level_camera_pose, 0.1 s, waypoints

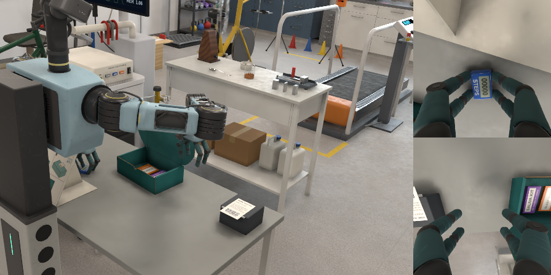R 0 782 1532, 0 100 1, -73 0 68, 67, tips 18 -42 131, 19 41 131, -19 41 131, -19 -41 131. L -449 952 1711, 0 100 0, -92 0 39, 31, tips 19 21 131, 19 -25 131, -19 -23 131, -19 24 131. Base. Camera 968, 3 41 91, 100 -7 0
R500695633500600501427500568067t500500500i500500500m500500500r500500500 L388738678500600500408500539031t500500500i500500500m500500500r500500500 B500500500

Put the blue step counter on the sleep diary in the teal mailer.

R500695633500600500427500568067t500499500 L390725678500600500408500539016t500488496i500518494m500516495r500484495
